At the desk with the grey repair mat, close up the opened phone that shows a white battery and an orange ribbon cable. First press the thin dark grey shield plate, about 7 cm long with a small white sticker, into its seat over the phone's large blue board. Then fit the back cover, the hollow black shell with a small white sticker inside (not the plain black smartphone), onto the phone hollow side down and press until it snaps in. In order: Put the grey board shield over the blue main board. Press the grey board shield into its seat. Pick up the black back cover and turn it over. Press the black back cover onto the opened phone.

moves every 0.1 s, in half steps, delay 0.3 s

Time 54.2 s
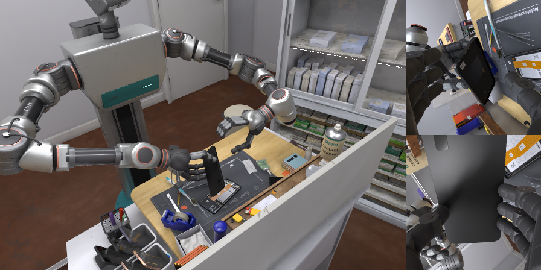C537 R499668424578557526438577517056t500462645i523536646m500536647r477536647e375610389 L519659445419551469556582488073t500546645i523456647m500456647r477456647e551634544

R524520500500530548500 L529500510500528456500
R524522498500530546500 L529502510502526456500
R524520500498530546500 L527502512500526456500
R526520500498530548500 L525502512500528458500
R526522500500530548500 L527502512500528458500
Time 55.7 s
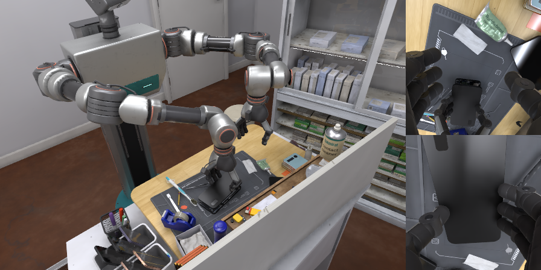C537 R511688423499600500425499566056t500462645i523536646m500536647r477536647e431601419 L541662454500600500578500437073t500546645i523456647m500456647r477456647e553608536

R502504500
R502512500
R502518500
R500520500e506506505
R500520500
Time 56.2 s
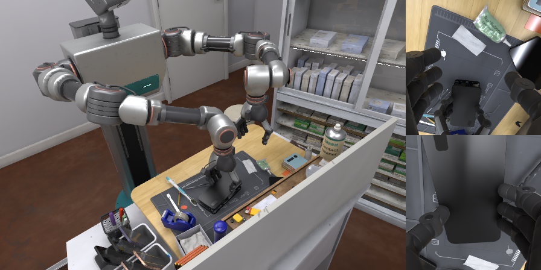C537 R511688423499600500425499566056t500462645i523536646m500536647r477536647e431602420 L541661454500600500578500437073t500546645i523456647m500456647r477456647e553607536

R500514500
R500510500
R500506500
R500504500
hold
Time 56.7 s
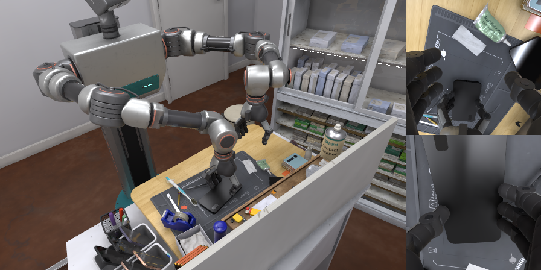C537 R512693423499600500425499566056t500462645i523536646m500536647r477536647e432604421 L541661454500600500578500437073t500546645i523456647m500456647r477456647e553607536

hold
R500506498
R500510498
R500514500
R500518500
R500522500500500502500
R500524498
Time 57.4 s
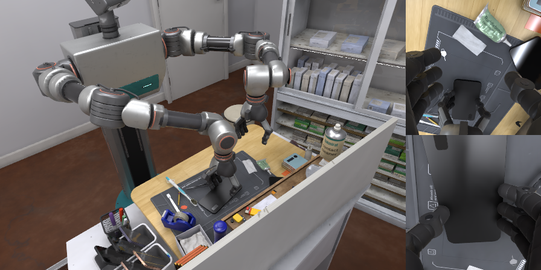C537 R512694423499600500425499566056t500462645i523536646m500536646r477536646e432605421 L541661454500600500578500437073t500546645i523456647m500456647r477456647e553607536

hold
hold
hold
R500510500
R500500500
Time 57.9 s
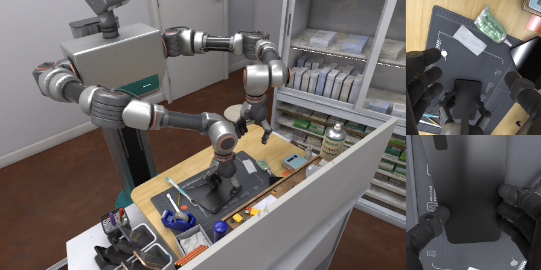C537 R512694423499600500425499566056t500462644i523536646m500536646r477536646e432605421 L541661455500600500578500437073t500546645i523456647m500456647r477456647e553607536

R500498500
hold
hold
hold
Rt500509499i500495500
Rt500505500i500498500m500498500r500498500
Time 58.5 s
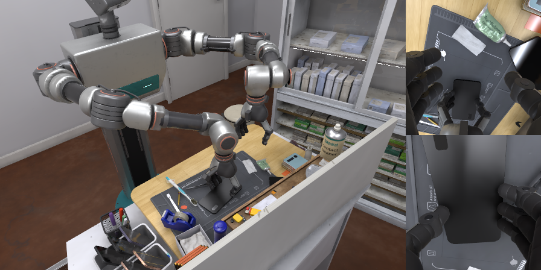C537 R512694423499600501425499566056t500462645i523536646m500536646r477536646e432605421 L541661454500600500578500437073t500546645i523456647m500456647r477456647e553607536

Rt500498500i500503500m500504500r500504500
Rt500493500i500507500m500507500r500507500
Rt500492500i500508500m500508500r500508500
Rt500491500
Rt500493500i500503500
Rt500497500i500501500m500501500r500501500
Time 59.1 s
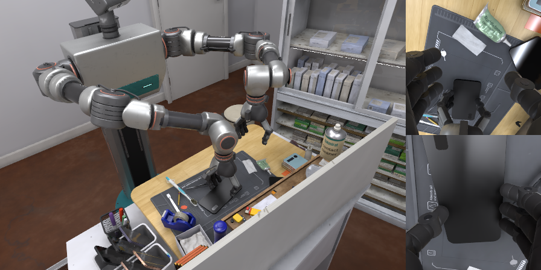C537 R512694423499600500425499566065t500459645i523541646m500541647r477541646e432605421 L541661454500600500578500437073t500546645i523456647m500456647r477456647e553607536

R500498500t500500501
R500492500t500501500
R498480498
R492460499t500501500e489468491
R484442497e481448486
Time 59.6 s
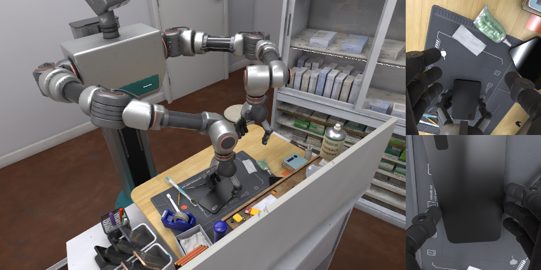C537 R512693423499600500425499566072t500454645i523544646m500544646r477544646e432605421 L541661454500600500578500437073t500546645i523456647m500456647r477456647e553607536

R470426497
R457414494
R451412494
R453416494e452436476
R465436495e463450487
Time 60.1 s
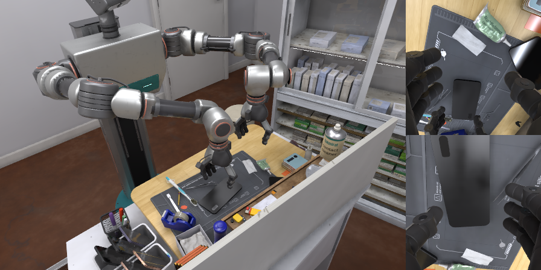C537 R505676422499600500425499566071t500455645i523544646m500544646r477544646e425591415 L541661454500600500578500437073t500546645i523456647m500456647r477456647e553607536

R478458496e475470492
R490480497
hold
R500500500
hold
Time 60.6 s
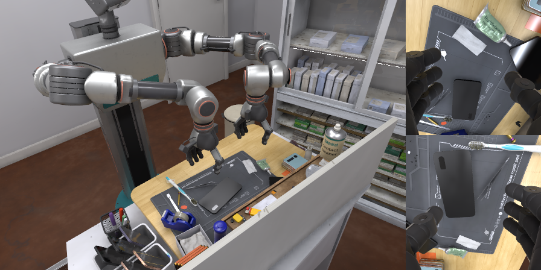C537 R497661421499600500425499566071t500455645i523544646m500544646r477544646e416580411 L541661454500600500578500437073t500546645i523456647m500456647r477456647e553607536

hold
hold
hold
hold
hold
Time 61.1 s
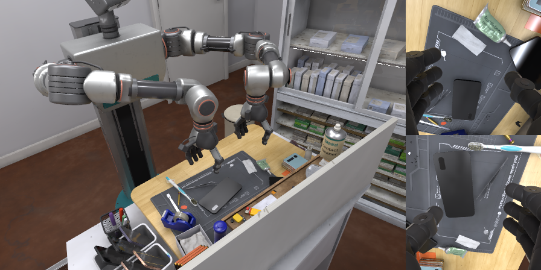C537 R497661421499600500425499566071t500455645i523544646m500544646r477544646e416580411 L541661454500600500578500437073t500546645i523456647m500456647r477456647e553607536

hold
hold
hold
hold
hold
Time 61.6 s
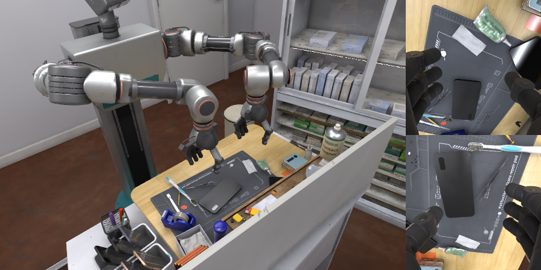C537 R497661421499600500425499566071t500455645i523544646m500544646r477544646e416580411 L541661454500600500578500437073t500546645i523456647m500456647r477456647e553607536

done
